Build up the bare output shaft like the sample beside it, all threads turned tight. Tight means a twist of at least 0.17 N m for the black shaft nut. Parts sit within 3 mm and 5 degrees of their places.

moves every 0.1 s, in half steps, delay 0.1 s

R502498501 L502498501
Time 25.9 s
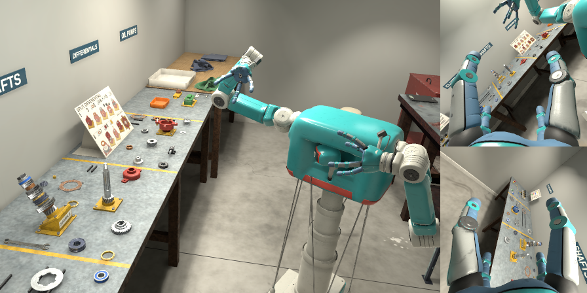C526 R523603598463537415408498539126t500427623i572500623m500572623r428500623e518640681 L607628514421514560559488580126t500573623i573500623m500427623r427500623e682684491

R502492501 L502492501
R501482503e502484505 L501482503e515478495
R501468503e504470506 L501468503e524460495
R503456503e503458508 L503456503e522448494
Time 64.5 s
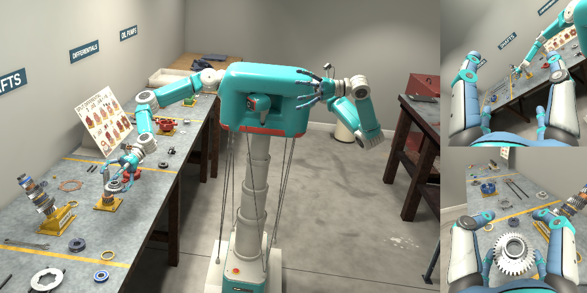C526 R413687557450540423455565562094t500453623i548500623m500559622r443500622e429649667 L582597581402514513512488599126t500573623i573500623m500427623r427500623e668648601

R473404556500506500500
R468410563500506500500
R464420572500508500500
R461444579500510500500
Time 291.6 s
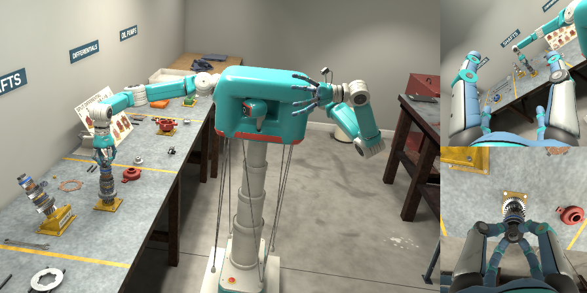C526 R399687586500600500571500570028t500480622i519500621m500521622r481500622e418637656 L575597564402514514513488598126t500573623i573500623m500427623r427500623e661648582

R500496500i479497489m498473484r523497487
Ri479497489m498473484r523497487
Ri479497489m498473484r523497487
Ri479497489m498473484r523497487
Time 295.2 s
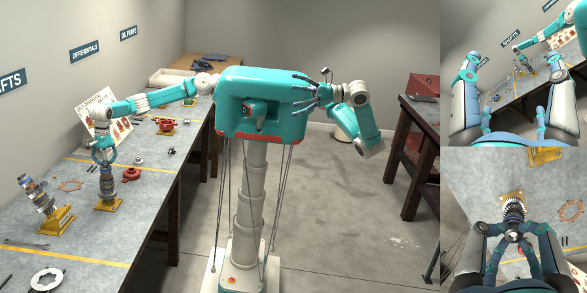C526 R399687586500600501475500597028t500480622i518500622m500521622r481500622e421647653 L575597564402514514513488598126t500573623i573500623m500427623r427500623e661648582

R499494502500520500500i479496489m498473484r523496487
Ri479496489m498473484r523496487
Ri479496489m498473484r523496487
R501496503i479496489m498473484r523496487
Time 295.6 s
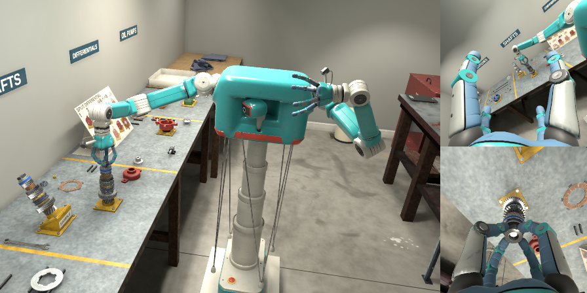C526 R399687586500600500491500600028t500480622i518500622m500521622r481500622e421648653 L575597564402514514513488598126t500573623i573500623m500427623r427500623e661648582

Ri479496489m498473484r523496487
Ri479496488m498473484r523496487
Ri479496488m498473484r523496487
Ri479496488m498473484r523496487
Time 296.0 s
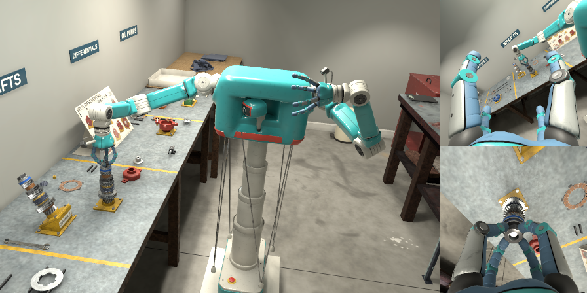C526 R399687586500600500491500600028t500480622i519500622m500521622r481500622e421648653 L575597564402514514513488598126t500573623i573500623m500427623r427500623e661648582

Ri479496489m498473484r523496488
Ri479496489m498473484r523496487
Ri479496489m498473484r523496487
Rt500517491i481498490m498475486r521498489
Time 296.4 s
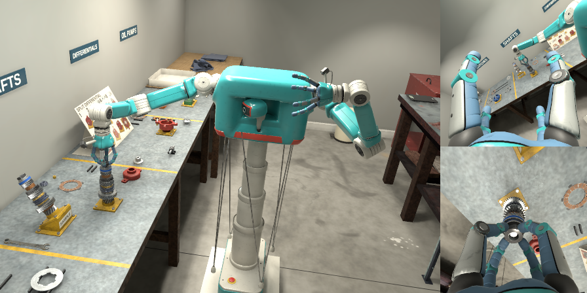C526 R399687586500600500491500600028t500480622i519500622m500521622r481500622e421648653 L575597564402514514513488598126t500573623i573500623m500427623r427500623e661648582

R501496503500498500500t500508496i491498496m499488495r510498496
R499494502500492500500t500499500i501500500m500500501r499500500
R499494502500474500500t500498500i502500500m500502500r498500500
R499496502500452500500t500498500i503500500m500502500r497500500
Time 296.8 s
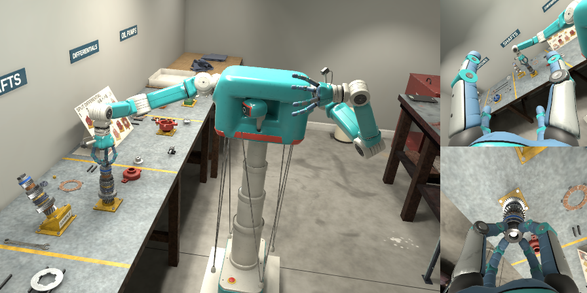C526 R399687586500600501486499599031t500478622i520500622m500523623r479500623e421648653 L575597564402514514513488598126t500573623i573500623m500427623r427500623e661648582

R501496503498426499500t500497500i503500500m500503499r497500500
R501498503498404499500i503500500
R502498501499394502500t500499500
R502498501499390502500m500501500
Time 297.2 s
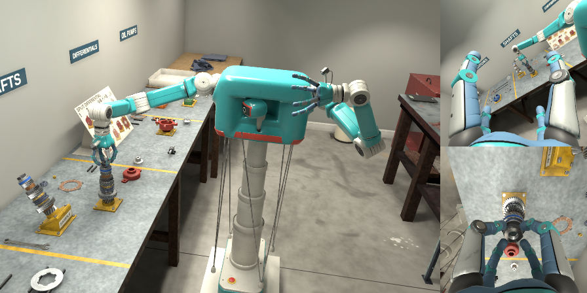C526 R399687586500600500432500573037t500475622i523500622m500525622r476500623e420646654 L575597564402514514513488598126t500573623i573500623m500427623r427500623e661648582

R500498500498390499500t500499500i502500500r497500500
R499498502498390499500i503500501m500501501
R499496502500390500500t500498501i504500501m500502501r497500500
R501496503500390500500t500498501r498500500
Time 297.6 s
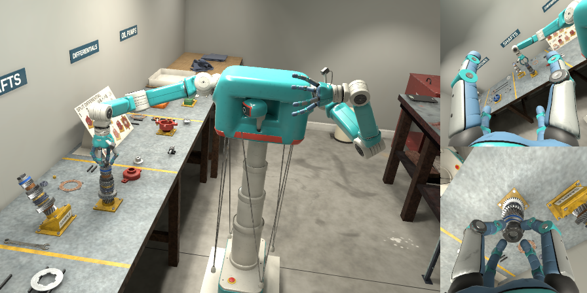C526 R399687586500600500400500499039t500474622i525500622m500526622r474500623e420643654 L575597564402514514513488598126t500573623i573500623m500427623r427500623e661648582

R502496501500390500500
R502498501497390501500t500499500m500501500r499500500
R499498502497390501500t500499500
R499498502500390500500
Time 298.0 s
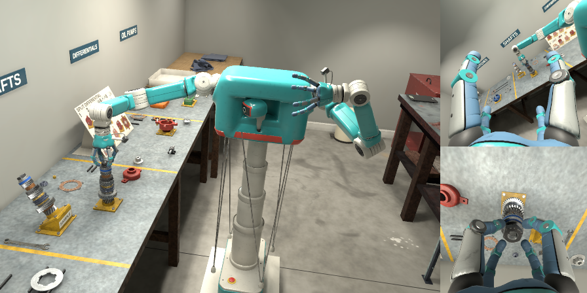C526 R399687586500600500433500425042t500472623i527500623m500527623r472500623e419641655 L575597564402514514513488598126t500573623i573500623m500427623r427500623e661648582

R502496501500390500500
R502496501500390500500i501500500
R499498502500390500500
R499498502498390499500
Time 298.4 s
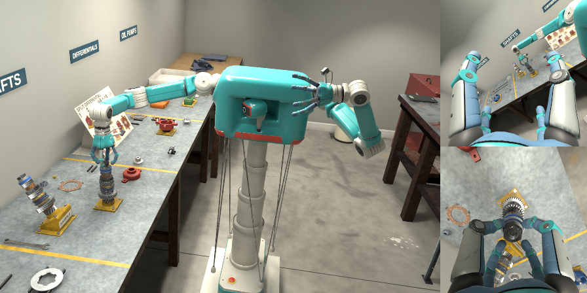C526 R399686586500600501510501401043t500472623i528500623m500528623r472500623e419639655 L575597564402514514513488598126t500573623i573500623m500427623r427500623e661648582

R501496503497390501500e496488505
R501496503499390502500
R499498502500390500500
R500498500500390500500
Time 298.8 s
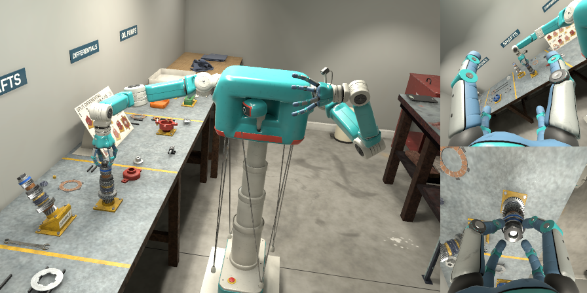C526 R399686586500600500574500433043t500472623i528500623m500528623r472500623e418637656 L575597564402514514513488598126t500573623i573500623m500427623r427500623e661648582

R500498500497390501500
R501496503497390501500
R501496503500390500500
R501498503500390500500
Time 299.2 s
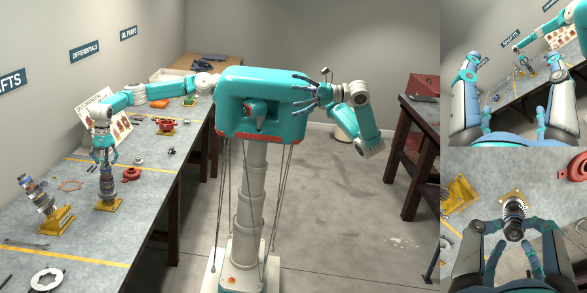C526 R399686586500600500598500520043t500472623i528500623m500528623r472500623e418636656 L575597564402514514513488598126t500573623i573500623m500427623r427500623e661648582

R500498500500390500500
R499498502499392502500
R499496502497424501500
R501496503500468500500
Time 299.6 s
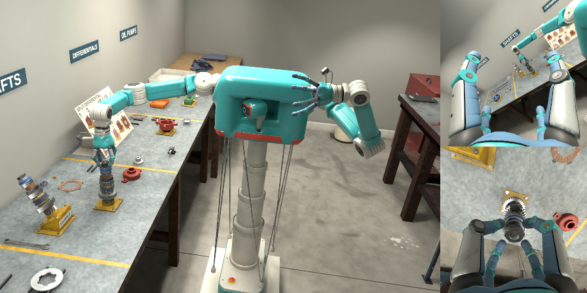C526 R399687586500600501560500580043t500472623i528500623m500528623r472500623e418635656 L575597564402514514513488598126t500573623i573500623m500427623r427500623e661648582

hold
R500498500500500500500
hold
hold
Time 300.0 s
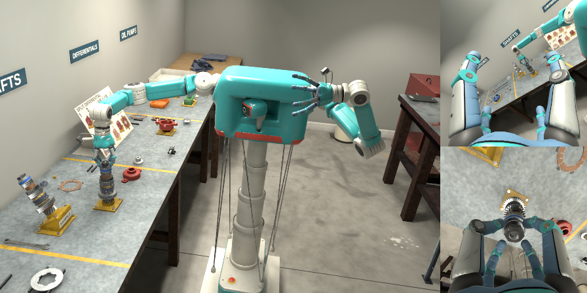C526 R399687586500600501548499588043t500472623i528500623m500528623r472500623e418635656 L575597564402514514513488598126t500573623i573500623m500427623r427500623e661648582

hold
R501498503
hold
R500498504
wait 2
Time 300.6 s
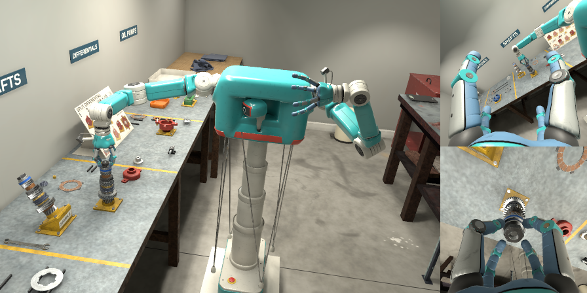C526 R399687586500600500548500587043t500472623i528500623m500528623r472500623e418635656 L575597564402514514513488598126t500573623i573500623m500427623r427500623e661648582

R500498500500506500500t500502500i499500500m500499500r501500500
R500498500500514500500t500510500i490500500m500490500r510500500
R499498502500534500500t500503499i495500499m500495499r505500499
R501498503500558500500t500509496i486500495m500486495r514500495
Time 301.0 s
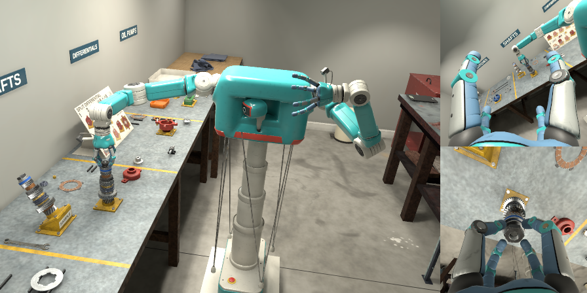C526 R399687586500600500556500583034t500477623i525500623m500524623r476500623e418635656 L575597564402514514513488598126t500573623i573500623m500427623r427500623e661648582

R501498503500582500500t500504500i495500500m500499500r505500500
R499498502500600500500t500498501i500500501m500502501r500500501e499498497
R500496500500608500500t500505499i493500498m500491497r508500498
R501498503500610500500t500512493i481500490m500479489r519500490
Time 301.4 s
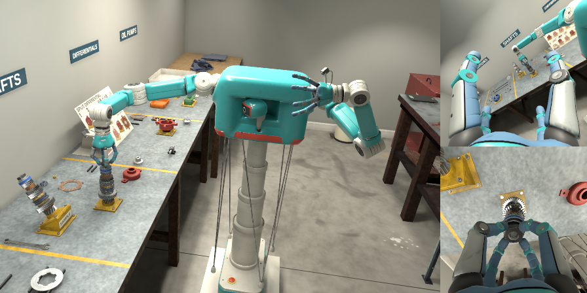C526 R399687586500600500595500532032t500478623i521500623m500523623r479500623e418635656 L575597564402514514513488598126t500573623i573500623m500427623r427500623e661648582

R501498503501608498500t500519489i474500484m500471483r526500484
R499498502501608498500t500518490m500473484r524500485
R501496503500610500500i476500486m500474485
R501496503500610500500r523500486
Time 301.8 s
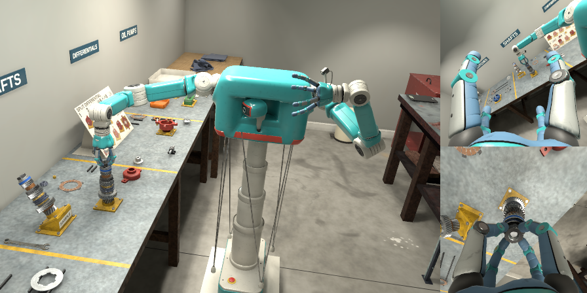C526 R399687586500600500588500452027t500480622i519500622m500520622r482500622e418636656 L575597564402514514513488598126t500573623i573500623m500427623r427500623e661648582

R499496502501610498500
R501496503501610498500
R502496501502610501500
R502496501502610501500
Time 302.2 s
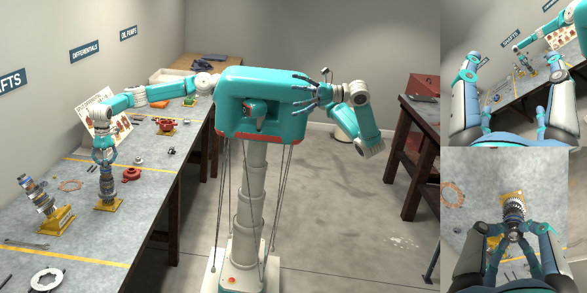C526 R399687586500600500524500403027t500480622i519500622m500520622r482500622e418638656 L575597564402514514513488598126t500573623i573500623m500427623r427500623e661648582

R501496503500610500500
R501496503500610500500
R500496500500610500500
R500496500500608500500e502504496
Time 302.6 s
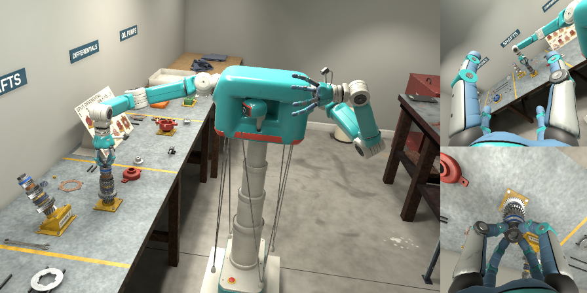C526 R399687586500600500454500411027t500480622i519500622m500520622r482500622e419640655 L575597564402514514513488598126t500573623i573500623m500427623r427500623e661648582

R499496502500608500500
R499496502500610500500
R499496502500610500500
R499496502500610500500
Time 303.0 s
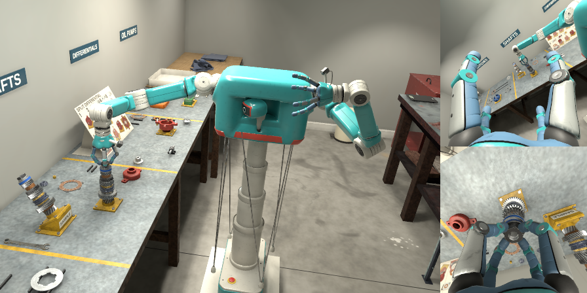C526 R399687586500600501401500484027t500479622i519500622m500520622r482500622e419642655 L575597564402514514513488598126t500573623i573500623m500427623r427500623e661648582

R499496502500610500500
R499496502500610500500
R499498502500610500500
R499498502500610500500e503508497
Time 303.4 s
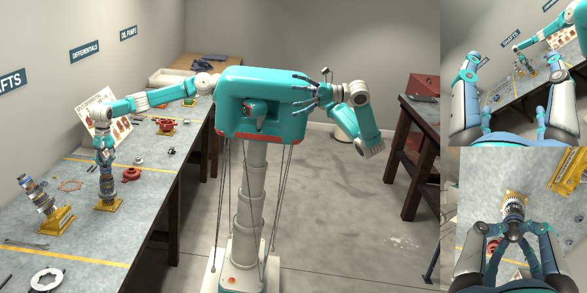C526 R399687586500600500415500553027t500479622i519500622m500520622r482500622e420645654 L575597564402514514513488598126t500573623i573500623m500427623r427500623e661648582

R499496502500610500500
R499498502500602500500
R499498502500564500500
hold
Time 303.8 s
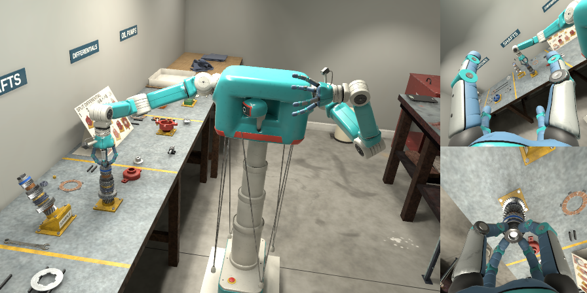C526 R399687586500600500486500599027t500480622i519500622m500520622r482500622e421647653 L575597564402514514513488598126t500573623i573500623m500427623r427500623e661648582

hold
R499496502500500500500
Rt500513494i481500490m500481490r518500490
R499496502500496500500t500504498i493500497m500493497r507500497
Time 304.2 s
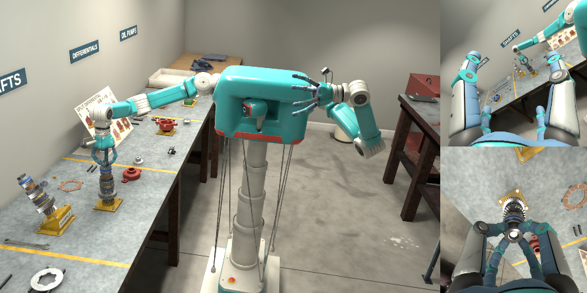C526 R399687586500600501490499600027t500480622i519500622m500520622r481500622e421648653 L575597564402514514513488598126t500573623i573500623m500427623r427500623e661648582

R499496502500488500500t500499500i501500500m500501500r499500500
R499498502498468499500t500498500i502500500m500502500r498500500
R499498502498444499500t500497500i503500500m500503500r497500500
R501498503500418500500t500497500i503500500r497500500
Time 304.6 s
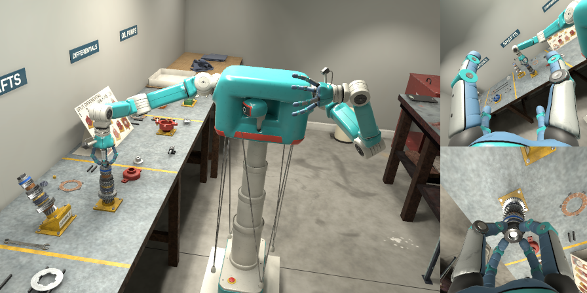C526 R399687586500600500473500596033t500477622i521500622m500523622r479500622e421647653 L575597564402514514513488598126t500573623i573500623m500427623r427500623e661648582

R501498503500400500500m500502500
R502496501498392499500t500500499
R500496500498390499500t500501500
R499496502499390502500i502500500m500501500r498500500
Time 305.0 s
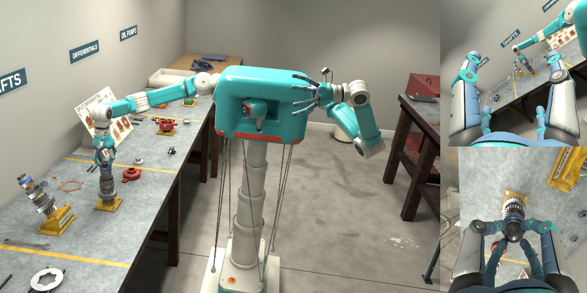C526 R399687586500600500414500552037t500475622i524500622m500525622r476500622e420645654 L575597564402514514513488598126t500573623i573500623m500427623r427500623e661648582

R501498503499390502500t500498501i503500501m500502501r497500501
R501498503498390499500i503500501r497500501
R500498500498390499500t500497501i503500501m500502501r497500501
R500498500500390500500m500502500
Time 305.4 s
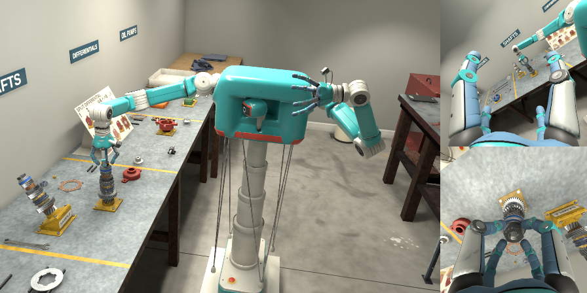C526 R399687586500600500404500471039t500474622i526500623m500526623r474500623e419643655 L575597564402514514513488598126t500573623i573500623m500427623r427500623e661648582

R501496503500390500500
R501496503500390500500t500499500r499500500
R499498502499390502500e496486505
R500498500497390501500
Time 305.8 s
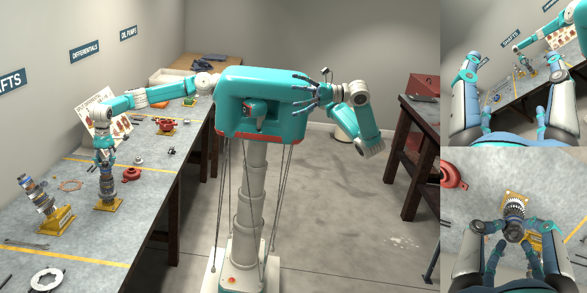C526 R399687586500600501448501415042t500472623i528500623m500528623r473500623e419640655 L575597564402514514513488598126t500573623i573500623m500427623r427500623e661648582

R500496500498390499500
R502496501500390500500
R501498503500390500500
R501498503500390500500
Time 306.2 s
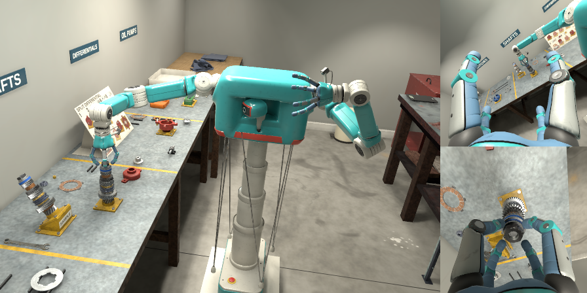C526 R399687586500600500538500407043t500472623i528500623m500528623r472500623e418638656 L575597564402514514513488598126t500573623i573500623m500427623r427500623e661648582

R499496502497390501500
R499496502497390501500
R499498502500390500500
R502498501500390500500
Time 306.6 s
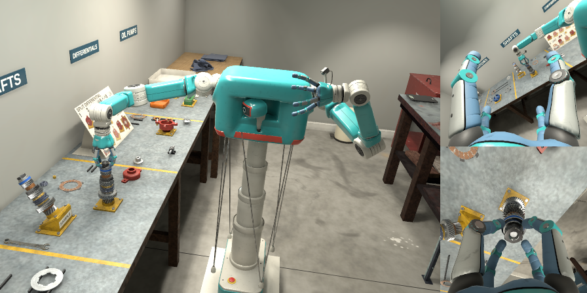C526 R399687586500600500594500465043t500472623i528500623m500528623r472500623e418637656 L575597564402514514513488598126t500573623i573500623m500427623r427500623e661648582

R502498501499390502500
R501496503499390502500
R499496502500390500500
R499498502498390499500
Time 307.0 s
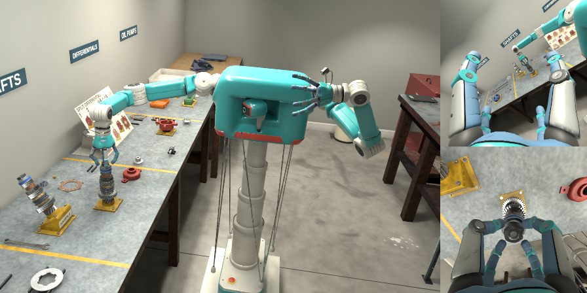C526 R399687586500600501589500546043t500472623i528500623m500528623r472500623e418636656 L575597564402514514513488598126t500573623i573500623m500427623r427500623e661648582

R500498500498398499500
R501496503500436500500
R501496503
hold
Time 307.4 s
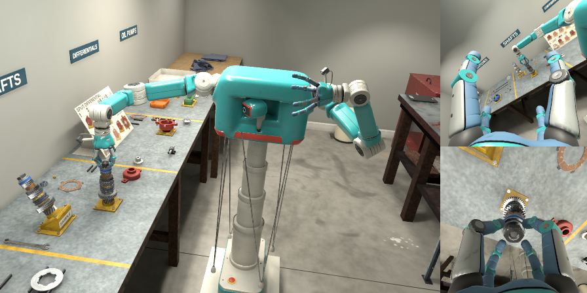C526 R399687586500600501548499588043t500472623i528500623m500528623r472500623e418635656 L575597564402514514513488598126t500573623i573500623m500427623r427500623e661648582

R499498502500500500500
hold
hold
R502496501500506500500t500504500i496500500m500496500r504500500
